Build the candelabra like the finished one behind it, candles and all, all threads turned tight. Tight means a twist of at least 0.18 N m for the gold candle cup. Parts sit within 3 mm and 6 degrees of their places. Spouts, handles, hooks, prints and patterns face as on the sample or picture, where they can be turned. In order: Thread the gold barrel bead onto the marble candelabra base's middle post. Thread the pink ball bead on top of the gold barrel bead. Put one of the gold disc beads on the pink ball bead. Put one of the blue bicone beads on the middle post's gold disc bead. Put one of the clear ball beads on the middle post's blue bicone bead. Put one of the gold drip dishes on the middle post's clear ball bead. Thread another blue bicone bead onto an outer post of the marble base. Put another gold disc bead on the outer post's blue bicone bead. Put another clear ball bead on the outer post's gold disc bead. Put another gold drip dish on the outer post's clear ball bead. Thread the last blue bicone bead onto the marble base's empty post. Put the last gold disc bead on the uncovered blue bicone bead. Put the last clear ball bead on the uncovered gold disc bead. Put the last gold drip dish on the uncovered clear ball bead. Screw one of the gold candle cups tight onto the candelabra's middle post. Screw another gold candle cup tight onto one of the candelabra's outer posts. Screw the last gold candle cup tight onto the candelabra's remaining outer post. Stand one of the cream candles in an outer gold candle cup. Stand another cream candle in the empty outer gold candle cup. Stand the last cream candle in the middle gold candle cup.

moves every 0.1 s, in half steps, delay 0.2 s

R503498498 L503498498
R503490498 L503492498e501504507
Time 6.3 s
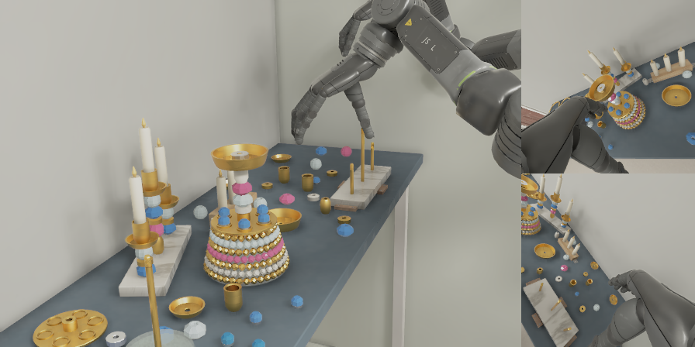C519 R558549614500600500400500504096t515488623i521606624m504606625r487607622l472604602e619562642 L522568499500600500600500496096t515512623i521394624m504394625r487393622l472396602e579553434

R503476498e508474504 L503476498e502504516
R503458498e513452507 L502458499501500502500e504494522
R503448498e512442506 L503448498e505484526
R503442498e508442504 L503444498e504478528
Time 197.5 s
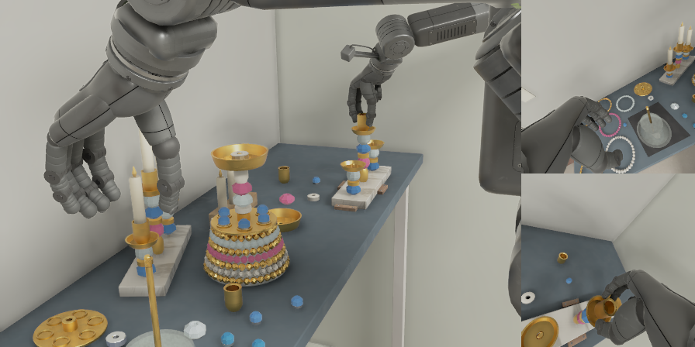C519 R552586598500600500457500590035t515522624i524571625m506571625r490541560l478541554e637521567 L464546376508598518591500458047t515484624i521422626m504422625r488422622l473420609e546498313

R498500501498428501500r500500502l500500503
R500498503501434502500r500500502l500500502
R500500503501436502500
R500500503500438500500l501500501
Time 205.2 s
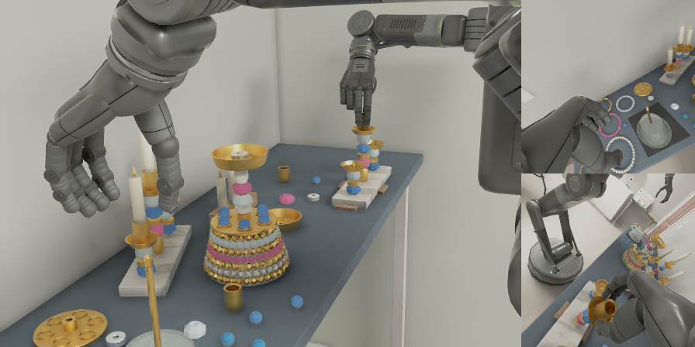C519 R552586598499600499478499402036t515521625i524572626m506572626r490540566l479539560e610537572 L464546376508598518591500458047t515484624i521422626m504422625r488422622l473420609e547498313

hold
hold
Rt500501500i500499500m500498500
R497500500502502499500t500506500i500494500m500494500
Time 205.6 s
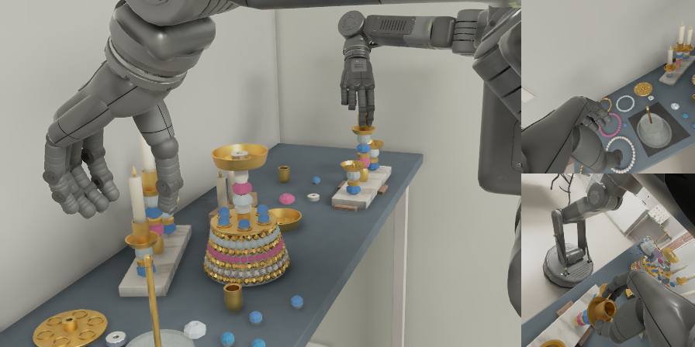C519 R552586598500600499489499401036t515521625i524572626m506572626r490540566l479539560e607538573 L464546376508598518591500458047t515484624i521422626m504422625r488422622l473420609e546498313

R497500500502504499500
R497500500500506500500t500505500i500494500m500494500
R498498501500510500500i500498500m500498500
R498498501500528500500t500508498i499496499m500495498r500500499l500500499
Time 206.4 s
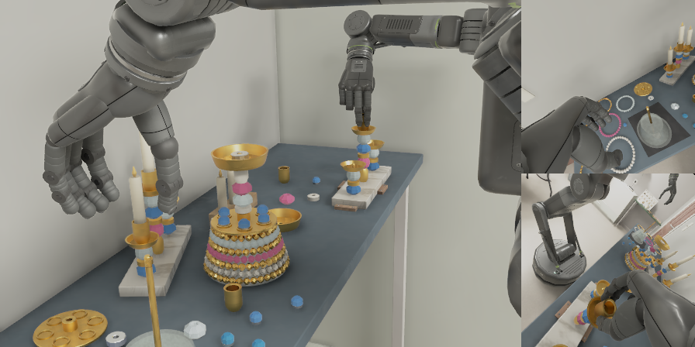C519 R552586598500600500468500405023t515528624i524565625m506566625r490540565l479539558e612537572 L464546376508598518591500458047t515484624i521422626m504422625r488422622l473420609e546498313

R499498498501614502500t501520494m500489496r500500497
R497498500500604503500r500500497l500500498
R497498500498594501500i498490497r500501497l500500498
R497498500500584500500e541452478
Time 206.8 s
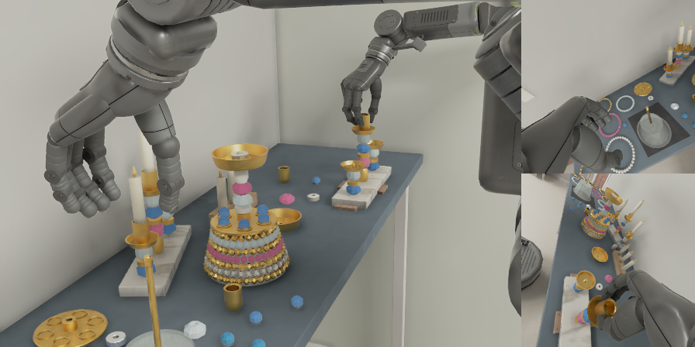C519 R552586598501600500412501453021t515529624i524564625m506565625r490540561l479540555e633526569 L464546376508598518591500458047t515484624i521422626m504422625r488422622l473420609e546498313

R497498500502574499500
R498498501501566502500r499501498l500501499
R498498501500562500500
R497498500500562500500
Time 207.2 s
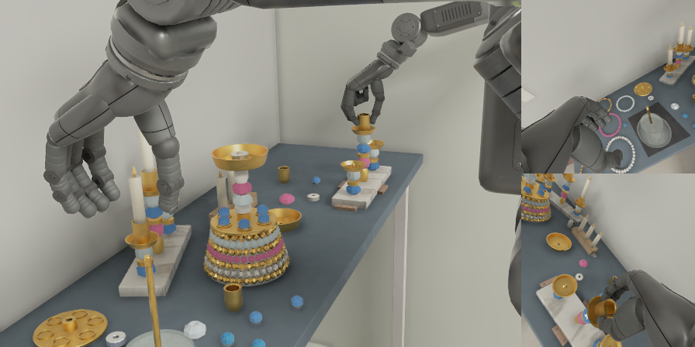C519 R552586598501600500401501513021t515528624i524564625m506565625r490541558l479540553e642515564 L464546376508598518591500458047t515484624i521422626m504422625r488422622l473420609e546498313

R497498500500562500500r500502499l500501499
R498498501500562500500
R498500501500566500500e493530508
R497498502500584500500
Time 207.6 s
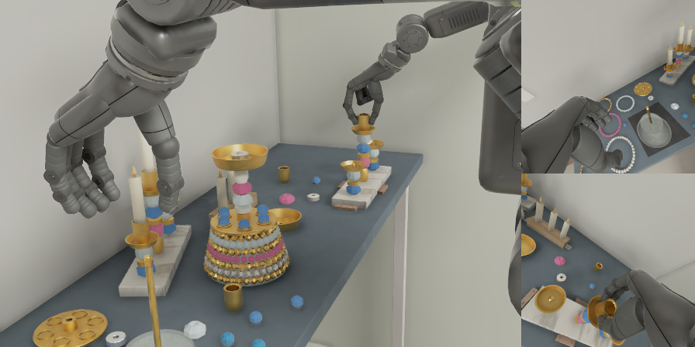C519 R552586597500600500416500554021t514529624i524564625m506565625r490542556l478541552e643511563 L464546376508598518591500458047t515484624i521422626m504422625r488422622l473420609e546498313

R497498502500604500500
R497498502500614500500
R498498504502616499500
R498498504500616497500
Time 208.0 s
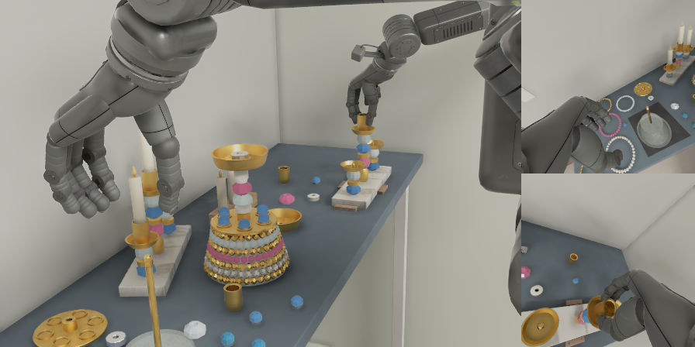C519 R552586597500600499459500591021t515529624i524564625m506565625r490543556l478542551e638519566 L464546376508598518591500458047t515484624i521422626m504422625r488422622l473420609e546498313

R500498503499610498500
R498498501499572498500
hold
R500498500t503521493m500490496
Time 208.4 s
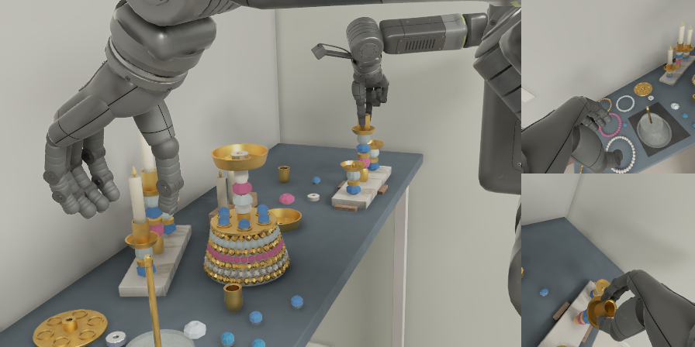C519 R551586598499600500538500592021t514528624i524564625m506565625r490543556l478542551e621536571 L464546376508598518591500458047t515484624i521422626m504422625r488422622l473420609e546498313

hold
hold
hold
hold
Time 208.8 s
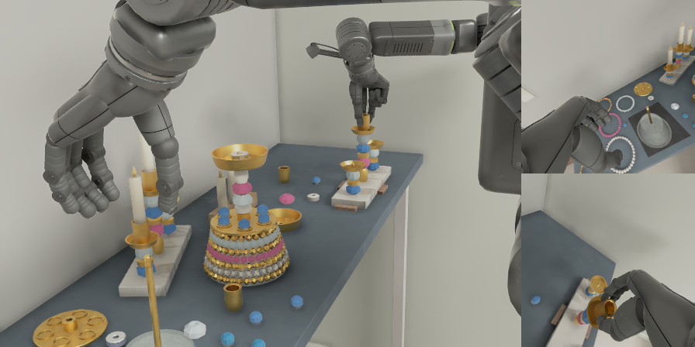C519 R551586598500600500549500587021t515528624i524564625m506565625r490543556l478542551e618539571 L464546376508598518591500458047t515484624i521422626m504422625r488422622l473420609e546498313

R500496500
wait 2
Rt501511497i499495499m500495498
R500496500500492500500t499500500i500499500m500499500
R500496500500472500500t500499500i500501500m500501500
R500498500500448500500t500499500i500502500m500501500
R500498500500420500500t500499500i500502500m500502500
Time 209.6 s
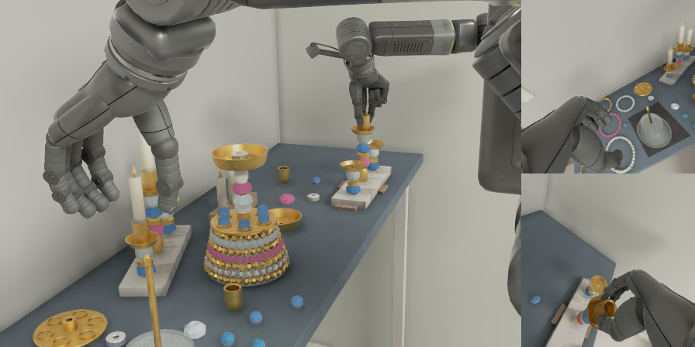C519 R551586598500600500547500588023t515527624i524565625m506566626r490543556l478542551e618538571 L464546376508598518591500458047t515484624i521422626m504422625r488422622l473420609e546498313

R502498499500398500500t500498500i500503500m500503500
R502498499500386500500t499495500i500505500m500506500r500499504l501498502
R502500499498388501500l501497503
R502500499498400501500t500498500i500503500m500503500r500497504l500498505
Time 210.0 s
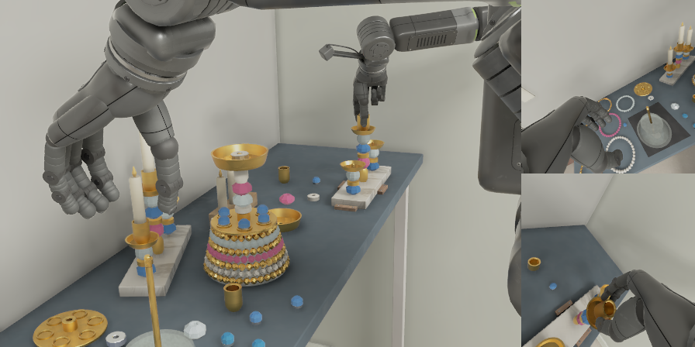C519 R552586598501600500496500600028t516525625i524567625m506568626r490543556l478542551e631528569 L464546376508598518591500458047t515484624i521422626m504422625r488422622l473420609e546498313

R500498500498416501500r500499505
R497500500498424501500r500499505l501500503
R498500501500430503500r500500504l501500502
R500498503500436503500
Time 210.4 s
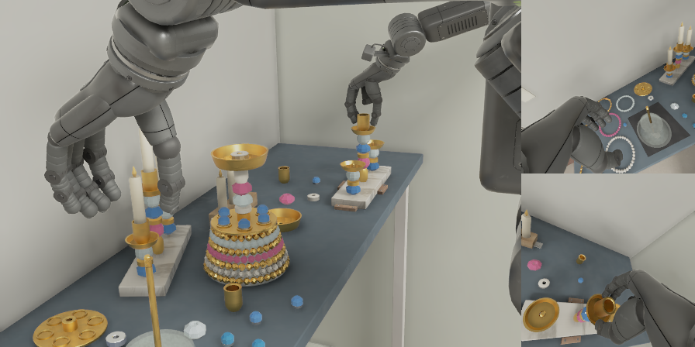C519 R552586597501600500432501573036t515521625i524572625m506573626r490540561l478539556e642513564 L464546376508598518591500458047t515484624i521422626m504422625r488422622l473420609e546498313

R500498503501438502500l500500502
R498500501500438500500r500500501
R497500500500434500500
R497500500500428500500
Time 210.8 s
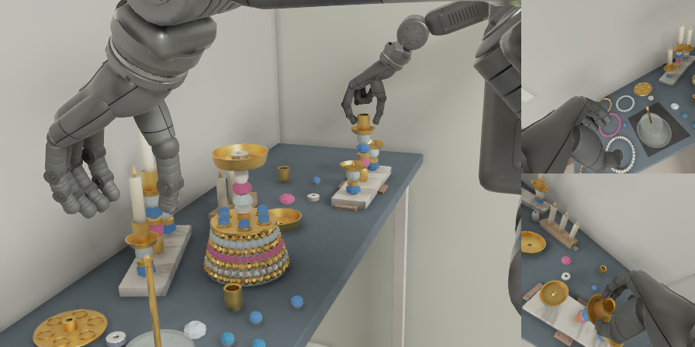C519 R553586598500600500406500534036t515521625i524572625m506573626r490540565l479539558e643511563 L464546376508598518591500458047t515484624i521422626m504422625r488422622l473420609e546498313

R497500500500422500500
R497500500500406500500
R497498500500392500500
R497498500500386500500
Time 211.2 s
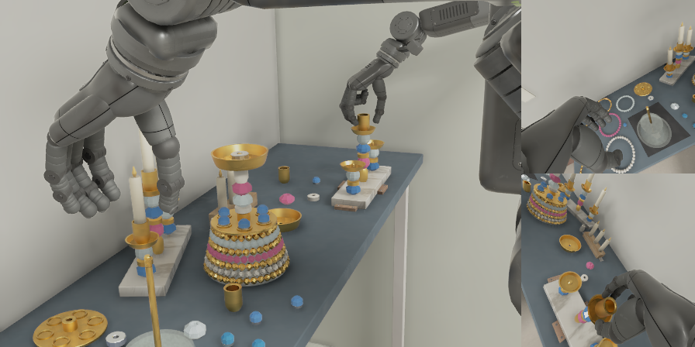C519 R553586598500600500401500485036t515521625i524572625m506573626r490540566l479539559e639519566 L464546376508598518591500458047t515484624i521422626m504422625r488422622l473420609e546498313

R498500501500384500500e393562525
R498500501500384497500
R498498501500390497500
R499498498500430497500
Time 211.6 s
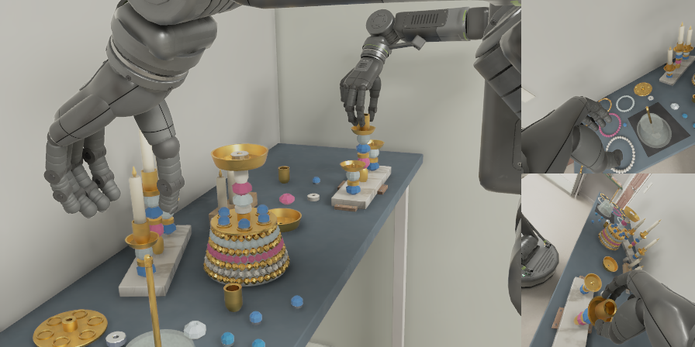C519 R553586598499600500441499419036t515521625i524572625m506573626r490540566l479539559e622533571 L464546376508598518591500458047t515484624i521422626m504422625r488422622l473420609e546498313

hold
hold
R503500500502500499500
Rt500503500i500497500m500496500
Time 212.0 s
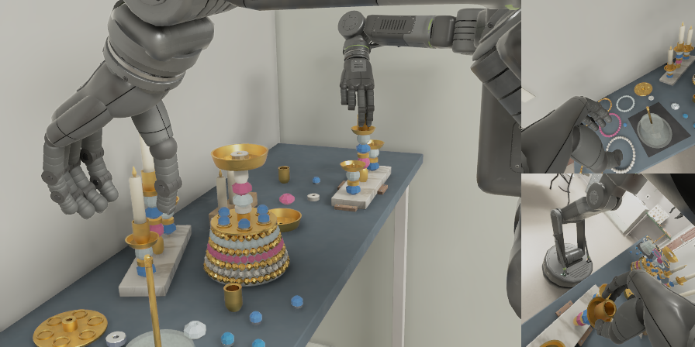C519 R552586598499600499489499401036t515521625i524572625m506573626r490540566l479539559e607537573 L463546376508598518591500458047t515484624i521422626m504422625r488422622l473420609e547498313

R498500501500502500500t500506500i500495500m500494500
R497500502500504500500i500495500m500494500
R498500501502506499500t500505500i500495500m500494500
R498498501502510499500t500501500i500499500m500498499
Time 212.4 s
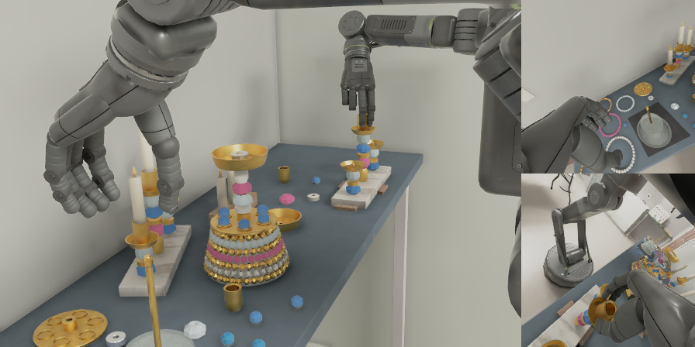C519 R553586598500600500489500401030t515524625i524569625m506569626r490540566l479539559e607537573 L464546376508598518591500458047t515484624i521422626m504422625r488422622l473420609e547498313

R498498501500528500500t500507498i499498499m500496498r500500499l500500499
R498500501500552500500t501512497i499496499m500493497r500500497l501500497
R500500500500580500500t501514496i499494498m499492497
R500498500500602500500t501514496i499493498m499491497r500500497l501501497
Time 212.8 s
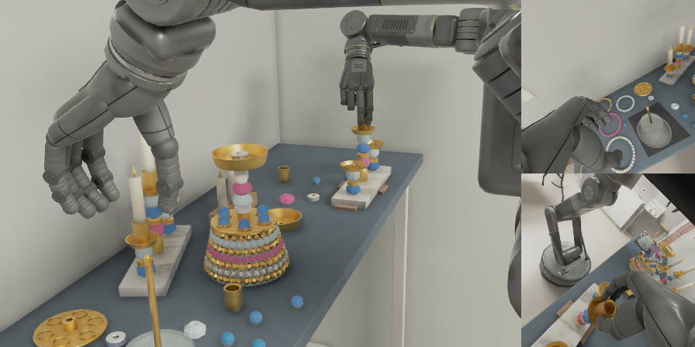C519 R552586598500600500479500402024t515527625i524566625m506567626r490540566l479539559e609537573 L464546376508598518591500458047t515484624i521422626m504422625r488422622l473420609e547498313

R500498500501614502500t501515495i499493498m499490496r500500497l501501497
R498498501501616502500t501517495i499492498m500489496r500500497
R498498501501608502500t500517494i499491497r500500497l500500498
R498498501500598500500r500500497l500500498
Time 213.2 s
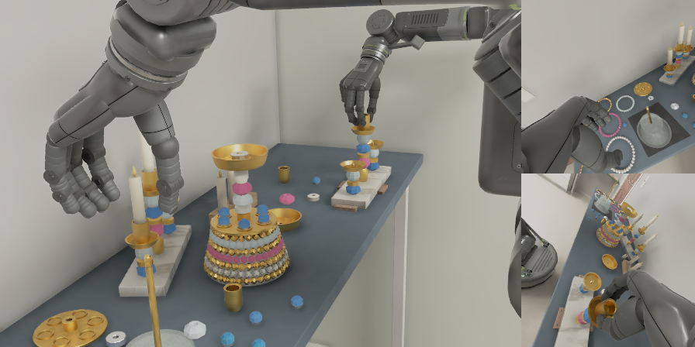C519 R552586598501600500423501436021t516530624i524565625m506567625r490540562l479540555e628530570 L464546376508598518591500458047t515484624i521422626m504422625r488422622l473420609e546498313

R497498502500586500500
R498498504501574502500
R500498503501566502500i498492498r500501498l500501499
R500498503501562502500t500515495i498493498m500490496
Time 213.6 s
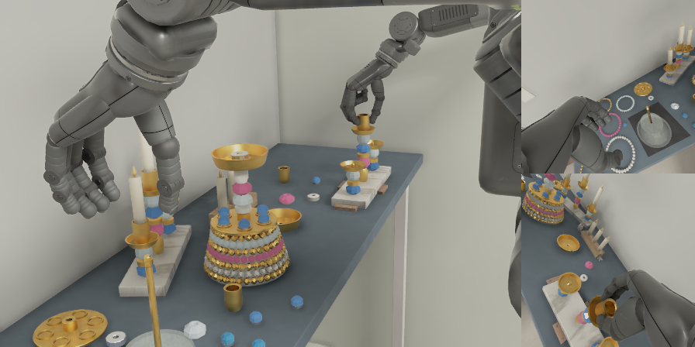C519 R552586597501600499400501502021t516530624i524565625m506567625r490540558l479540552e641517565 L464546376508598518591500458047t515484624i521422626m504422625r488422622l473420609e547498313

R500498503500562500500t500517495i498492498m500489496e505490496
R500498503502562499500r499501499l500501499
R498498504502562499500
R498500504500566500500t499512497i499494499m499492497r499502499
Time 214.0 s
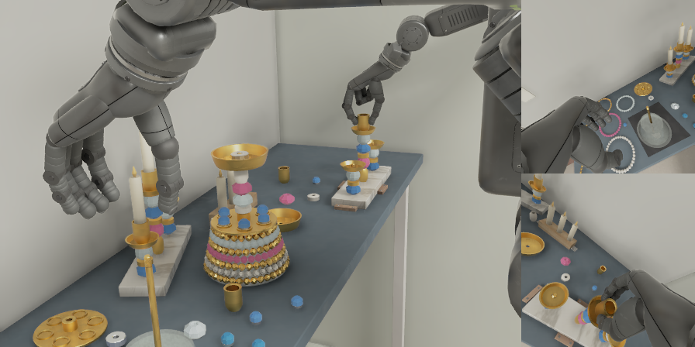C519 R552586597500600499411500546021t516529624i524565625m507567625r491541557l479541551e643511563 L464546376508598518591500458047t515484624i521422626m504422625r488422622l473420609e546498313

R499500506500582500500t499514496i499493498m499491497
R499498506500598500500t499513496i499494498
R499498506502612499500m500492497
R501500507502616499500t499515495i499494498
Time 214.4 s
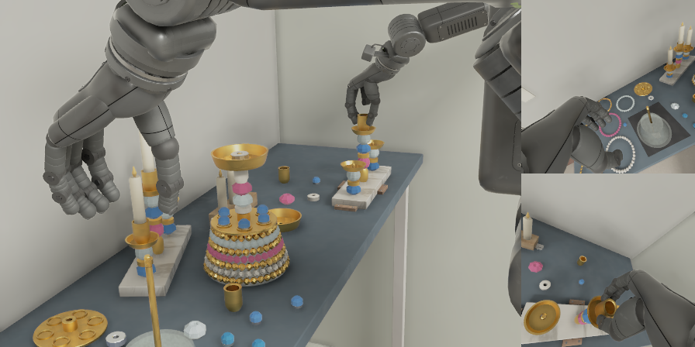C519 R552586597500600499443500582022t516529624i524565625m506566625r490543556l478542551e641516565 L464546376508598518591500458047t515484624i521422626m504422625r488422622l473420609e546498313

R502498506499618498500t500518494i499493498m500491496e407586524
R502498503499614498500t500520493
R501498502500580497500t500520494
R503498500500536497500
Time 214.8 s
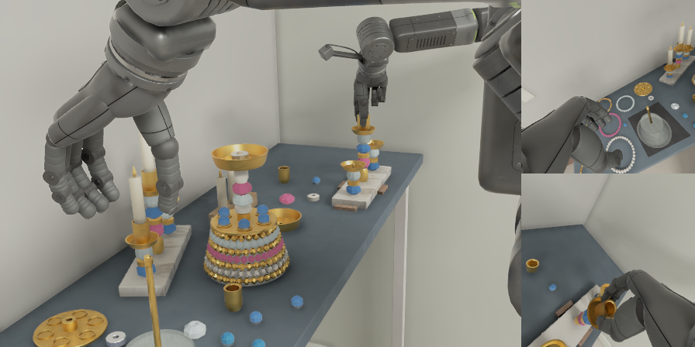C519 R551586598499600500521501598022t516528624i523563624m506565625r490543556l478542551e626533570 L464546376508598518591500458047t515484624i521422626m504422625r488422622l473420609e546498313

hold
hold
R501498502499498498500t501517495i499495498m499492497
R500498503499492498500t500507498i500498499m500497499
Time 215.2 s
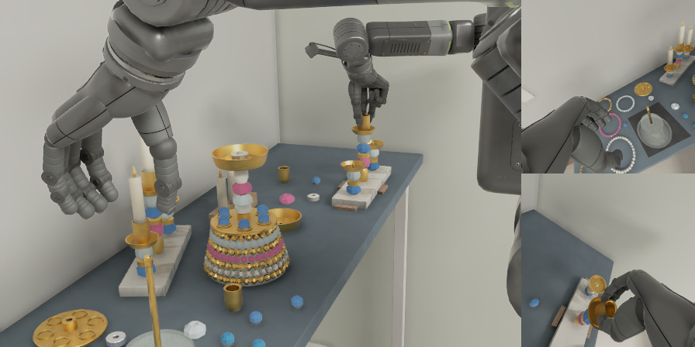C519 R551586598499600500554500584021t515528624i524563625m507566625r490543556l478542551e617539571 L463546376508598518591500458047t515484624i521422626m504422625r488422622l473420609e546498313

R501498502499472498500t500499500i500501500m500501500
R503498500500446500500t500499500i500501500
R504498499500418500500t500499500i500502500m500502500
R506500498500394500500t500499500i500503500m500503500
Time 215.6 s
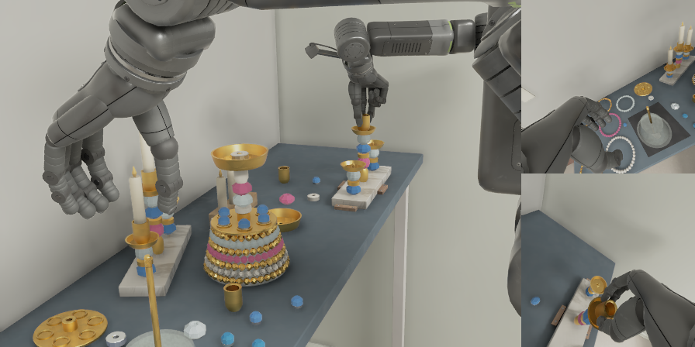C519 R551586598500600500547500588023t515527624i524564624m506566625r490543556l478542551e618538571 L464546376508598518591500458047t515484624i521422626m504422625r488422622l473420609e546498313

R506500498499382498500t499497500i500505501m500505500
R505500496497382500500t499497500i500505501r500499502l500499501
R502500496498394501500r500498506l500498505
R502500496498410501500i500502500r500499505l500499504
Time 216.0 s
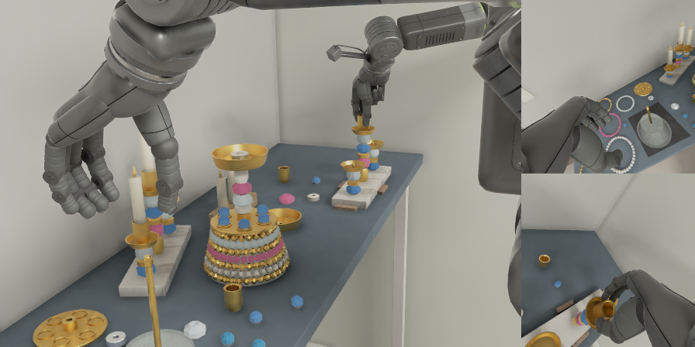C519 R552586598501600500482500598030t516524624i524567625m506570625r490543556l478542551e634524568 L464546376508598518591500458047t515484624i521422626m504422625r488422622l473420609e546498313

R500500497498420501500i500502500l501499506
R500500500498428501500r501498503
R500498500500434503500r500498504l501499504
R498498501501440502500r500499503
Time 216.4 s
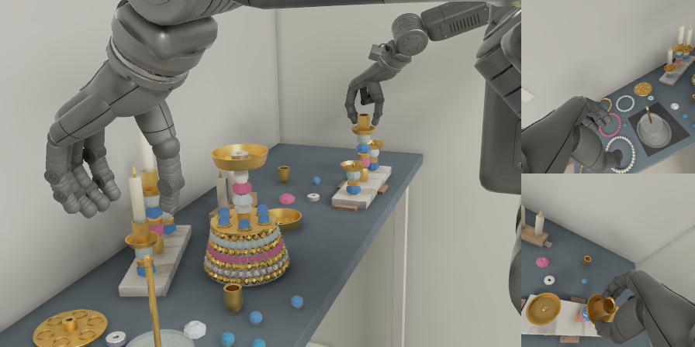C519 R553586597501600499424501565035t515521624i524571625m506572625r490541561l478540556e643512563 L464546376508598518591500458047t515484624i521422626m504422625r488422622l473420609e546498313

R500500503501440502500
R498500501500434500500r500501501
R498500501500430500500r500501501
R496500498500426500500
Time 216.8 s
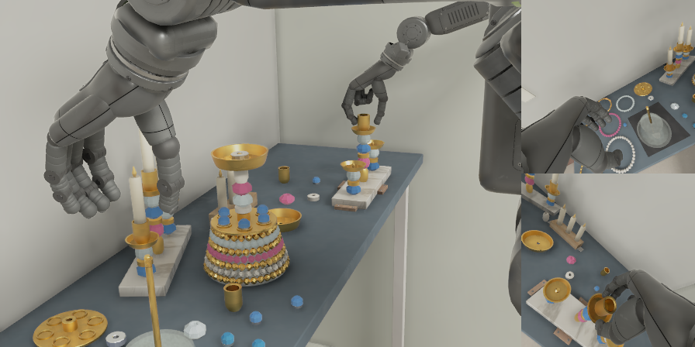C519 R553586598500600500403500526036t515521624i524572625m506572625r490540565l479539560e643512563 L464546376508598518591500458047t515484624i521422626m504422625r488422622l473420609e546498313

R499498498500414500500
R499498498500396500500
R498500501500384500500
R498500501499382498500
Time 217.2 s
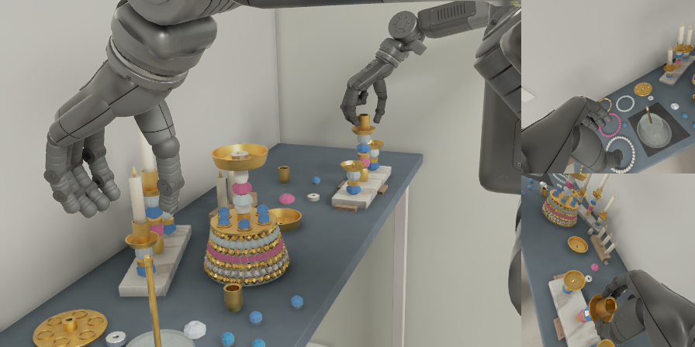C519 R553586598500600500404500473036t515521624i524572625m506572625r490540566l479539560e638521567 L464546376508598518591500458047t515484624i521422626m504422625r488422622l473420609e546498313

R498500501499382498500e381560519
R498500501500386497500
R498498501502420499500
R500498500500464497500
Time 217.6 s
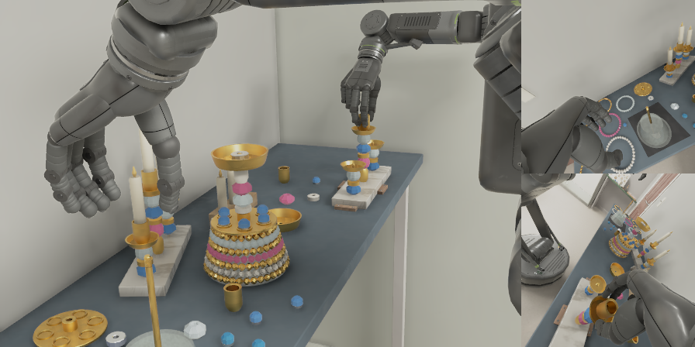C519 R553586598499600499455499411036t515521624i524572625m506572625r490540566l479539560e617535572 L464546376508598518591500458047t515484624i521422626m504422625r488422622l473420609e546498313

hold
hold
hold
hold
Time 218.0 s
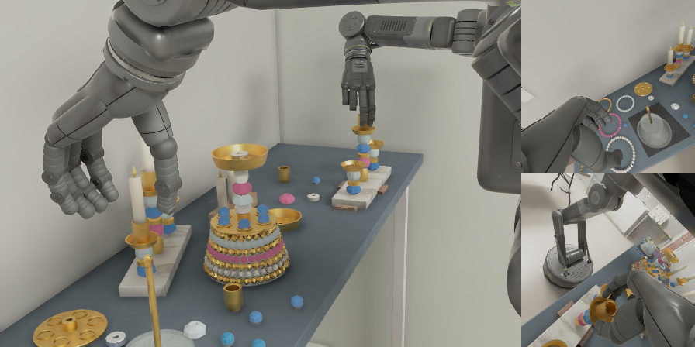C519 R553586598500600499490499401036t515521624i524572625m506572625r490540566l479539560e607538572 L464546376508598518591500458047t515484624i521422626m504422625r488422622l473420609e546498313

hold
R497500500
hold
hold
R500500500
